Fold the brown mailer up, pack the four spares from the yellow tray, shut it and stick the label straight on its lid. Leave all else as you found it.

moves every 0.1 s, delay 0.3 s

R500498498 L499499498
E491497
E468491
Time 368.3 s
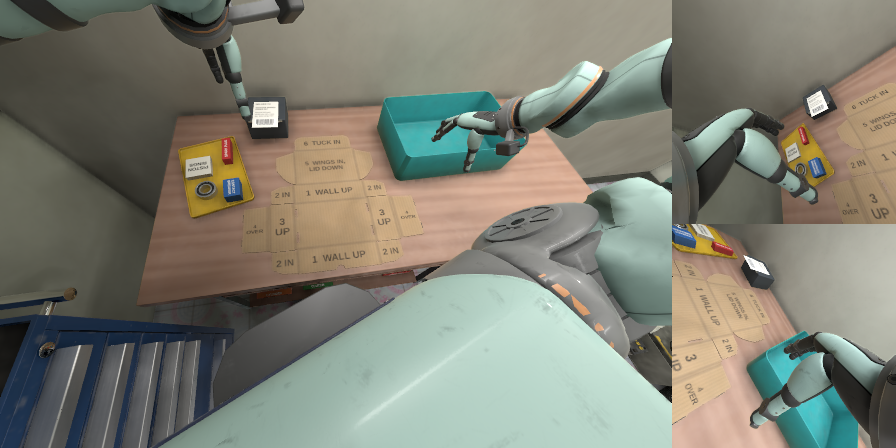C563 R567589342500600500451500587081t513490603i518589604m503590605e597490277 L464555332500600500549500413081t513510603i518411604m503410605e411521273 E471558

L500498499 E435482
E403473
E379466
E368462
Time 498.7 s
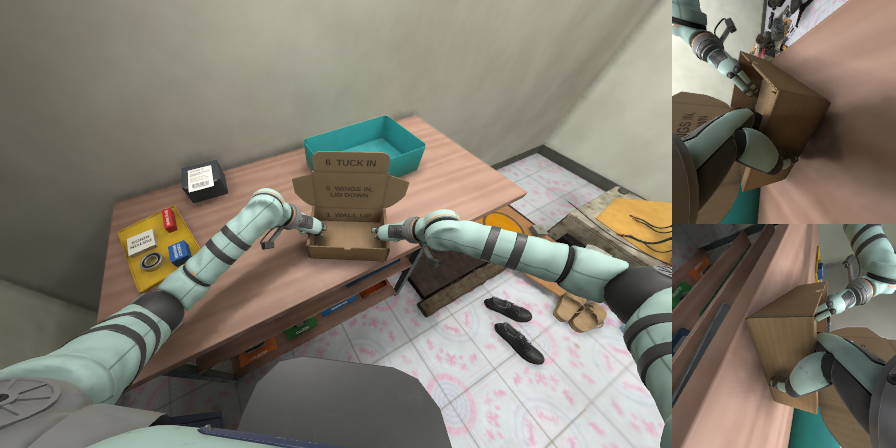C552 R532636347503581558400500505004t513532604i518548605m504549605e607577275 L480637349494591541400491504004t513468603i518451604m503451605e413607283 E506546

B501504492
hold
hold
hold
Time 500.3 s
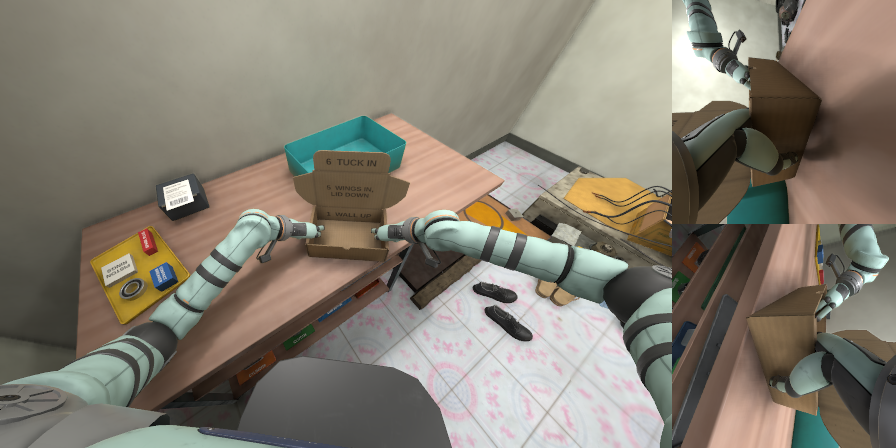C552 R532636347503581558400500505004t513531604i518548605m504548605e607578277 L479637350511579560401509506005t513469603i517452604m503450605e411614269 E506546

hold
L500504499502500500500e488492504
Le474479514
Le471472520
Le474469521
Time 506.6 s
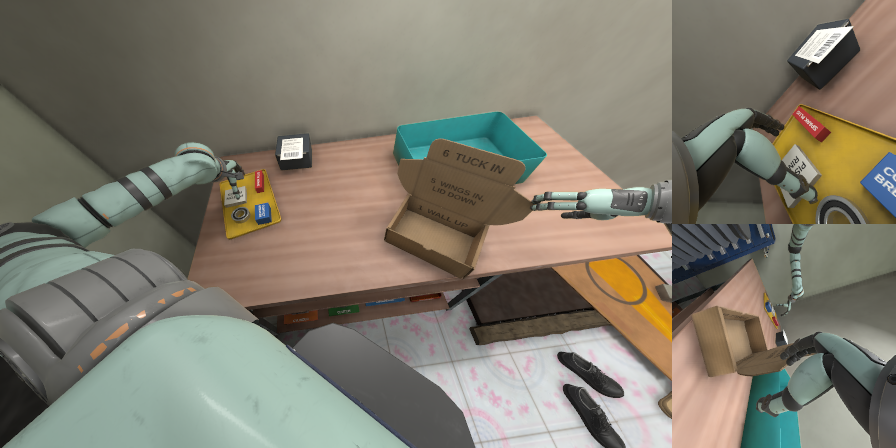C555 R603596322481584550406469516060t513503604i518575606m504576605e619567228 L410623378499600503517504402081t512510603i517412604m503412605e379567289 E533550

L499513499
hold
hold
hold
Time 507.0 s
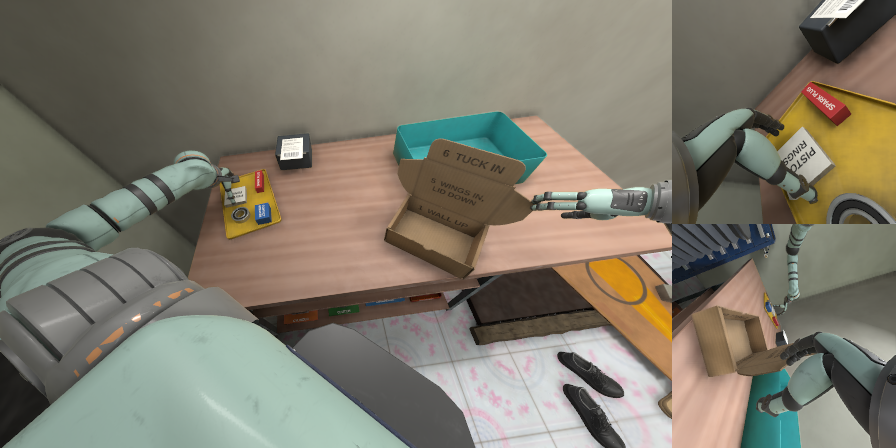C555 R603596322481584550406469516060t513503604i518575606m504576605e619567228 L405632379500600501524501403081t512510603i517412604m503412605e380572290 E533550

hold
R501499498
L500497498
R501498498
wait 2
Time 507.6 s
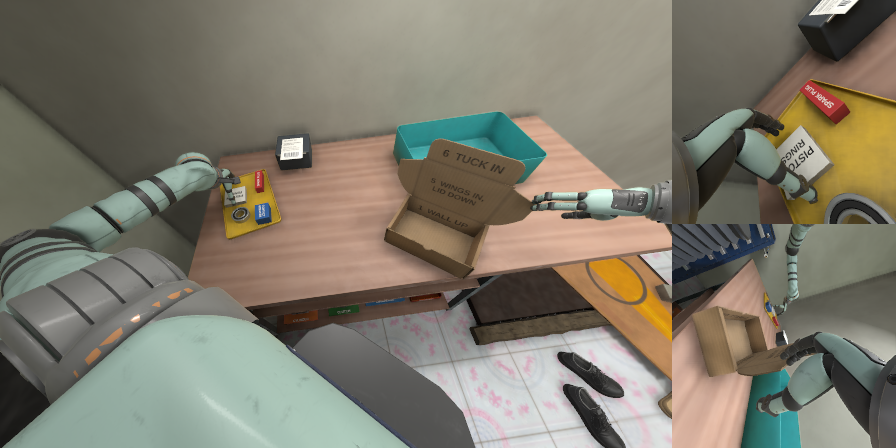C555 R603596322481584550406469516060t513503604i518575606m504576605e619567228 L405632379500600501524501403081t512510603i517412604m503412605e380572290 E533550

hold
L501503499501499500500t500492501i500507501m500504500
L501508499i500508501
L500509499t500493501m500504500
L500508499t500495500i500505500m500504500
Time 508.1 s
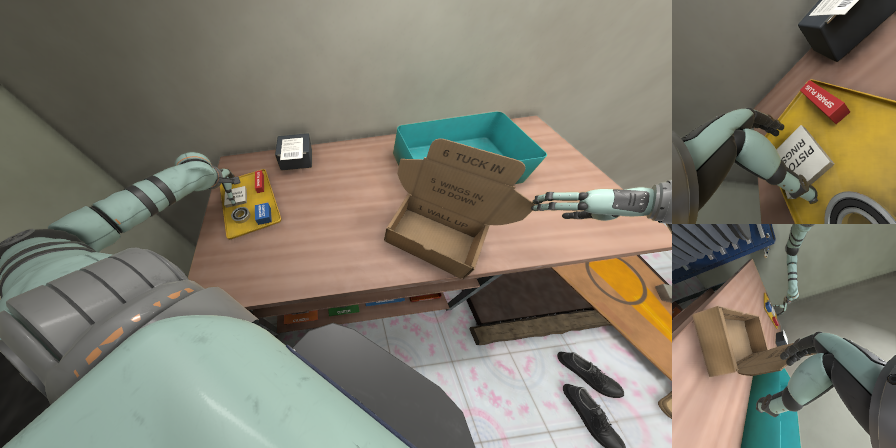C555 R603596321481584550406469516060t513503604i518575606m504576605e619566228 L405633379500600502524502403081t512508604i517414605m504412605e380572290 E533550

L500504499t500495500i500504500m500505500
Li500504500
Lt500501500i500499500m500505500
Lm500505500
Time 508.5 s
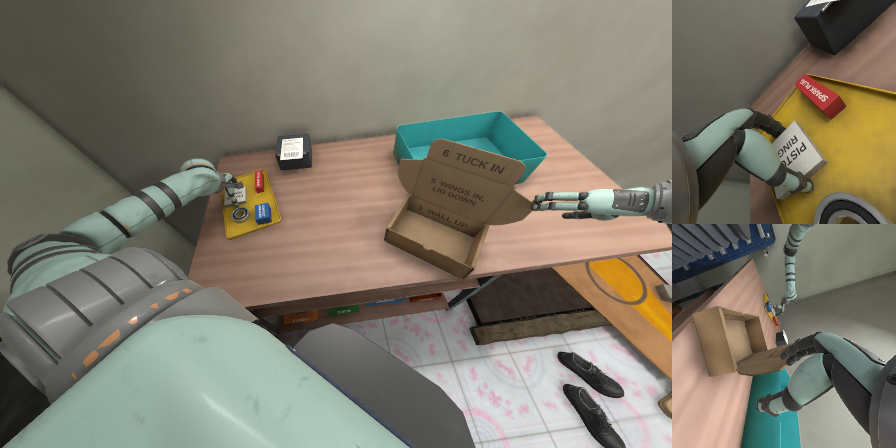C555 R603596321481584550406469516060t513503604i518575606m504576605e619566228 L405637379500600502524502403068t513500604i517421605m504419605e381575290 E533550

Lm500505500
Lt500493501i500504501m500500499
Lt501484501i500509501m500501500
Lt501477500i500513501m500504500
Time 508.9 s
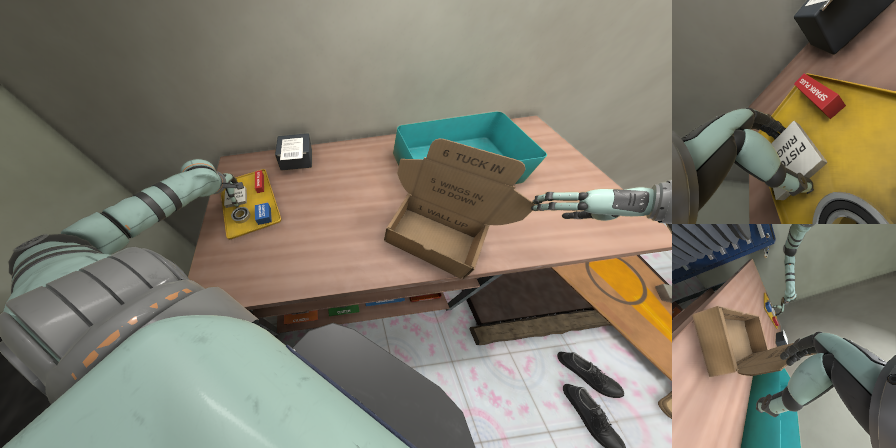C555 R603596321481584550406469516060t513503604i518575606m504576605e619566228 L405637379500600502524502403068t513502604i517420605m504423605e381575290 E533550

Li500513500m500507500
hold
hold
L501487499
L501474499
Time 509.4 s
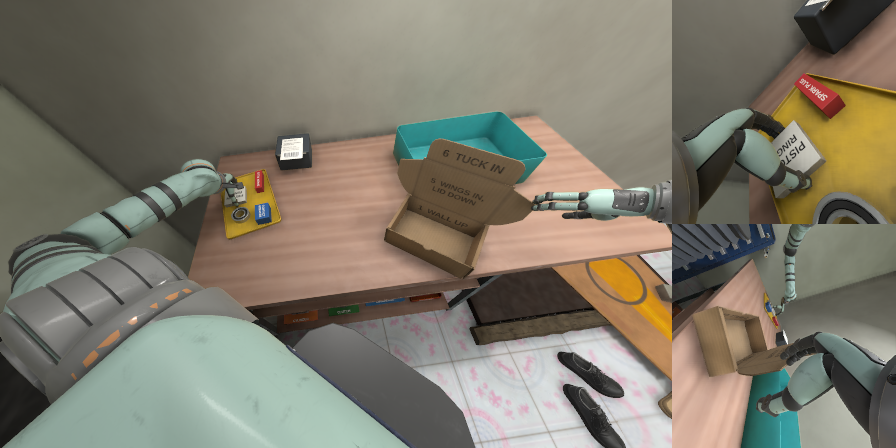C555 R603596321481584550406469516060t513503604i518575606m504576605e619566228 L405637379500600502524502403063t513498605i518423606m504422605e381575290 E533550

L505467498500501500500
L512467495500502500500
L525475492500503500500
L538485490500505500500
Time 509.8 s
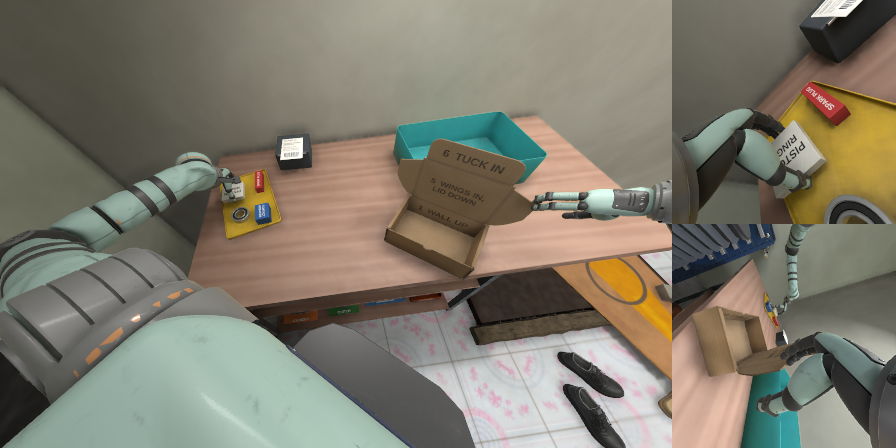C555 R603596321481584550406469516060t513503604i518575606m504576605e619566228 L406628379500600502524502403063t513498605i518423606m504422605e379570290 E533550

L549492489500507500500
L556494487500508500500
L560495485500508500500
L562495485500508499500
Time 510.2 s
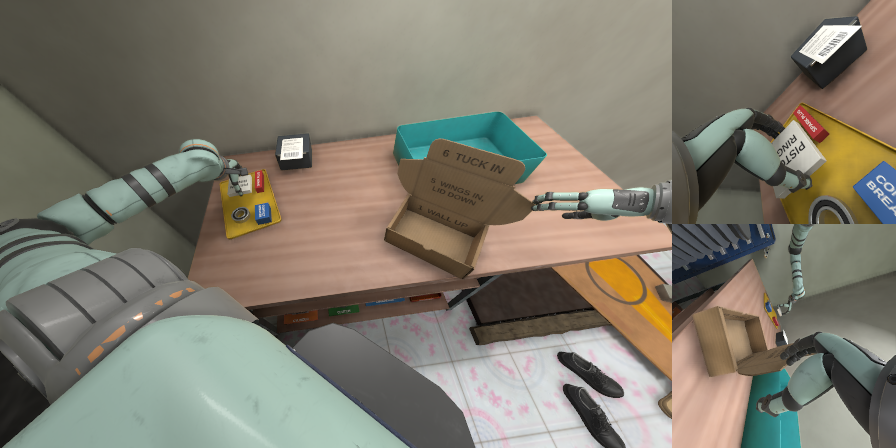C555 R603596322481584550406469516060t513503604i518575606m504576605e619566228 L425621375499600502515502401063t513498605i518423606m504422605e380567293 E533550

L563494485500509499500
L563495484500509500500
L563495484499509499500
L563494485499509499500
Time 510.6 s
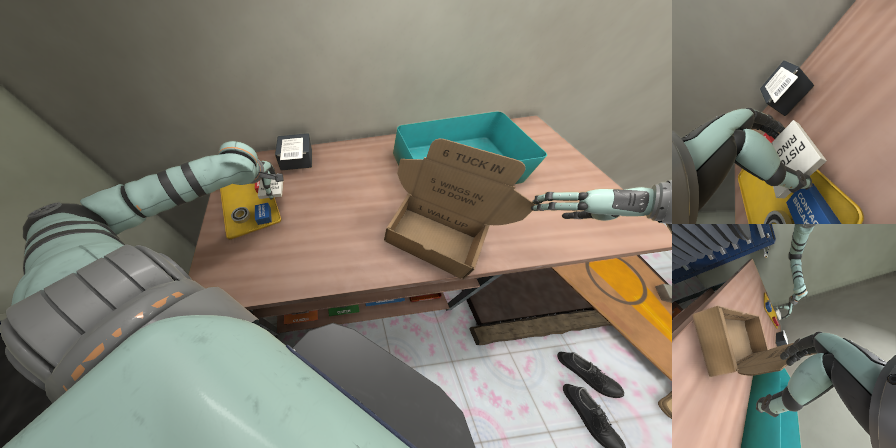C555 R603596321481584550406469516060t513503604i518575606m504576605e619566228 L453619369499600503502503400063t513498605i518423606m504422605e387571304 E533550

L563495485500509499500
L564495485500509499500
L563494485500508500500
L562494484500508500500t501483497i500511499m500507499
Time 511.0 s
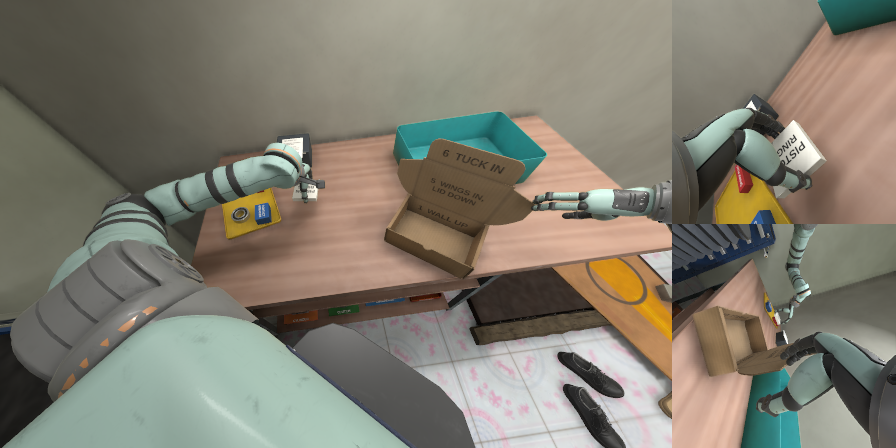C555 R603596321481584550406469516060t513503604i518575606m504576605e619566228 L477618363500600502491502400063t513498605i518423606m504422605e403582316 E533550

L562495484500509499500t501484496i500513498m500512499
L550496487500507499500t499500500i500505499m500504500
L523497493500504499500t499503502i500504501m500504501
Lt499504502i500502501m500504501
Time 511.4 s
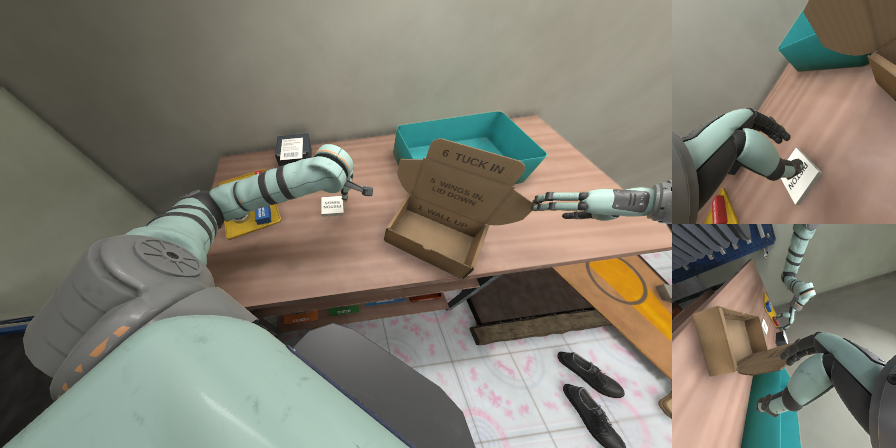C555 R603596321481584550406469516060t513503604i518575606m504576605e618566227 L505616357500600502478502402027t514475603i518439605m504432604e427591325 E533550

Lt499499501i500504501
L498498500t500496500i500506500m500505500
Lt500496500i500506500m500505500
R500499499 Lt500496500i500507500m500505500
